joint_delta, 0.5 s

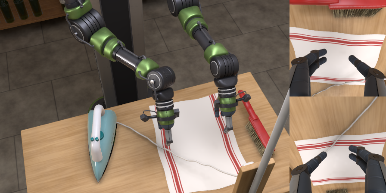R joints -32 15 75 -27 -60 -135, 558 30 106, 0 0 -100, -100 10 0, 55, tips 0 -37 146, 12 36 147, -12 36 147. L joints 4 6 88 8 -54 167, 571 245 106, 0 0 -100, 99 -11 0, 55, tips 0 37 145, 12 -36 147, -12 -36 147. Torso joints 813. Camera 1277 -198 1299, -60 13 -79, 28 96 -5

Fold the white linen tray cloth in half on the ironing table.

R466527366450577593501t500500500i500500500m500500500 L524508412524576464501t500500500i500500500m500500500
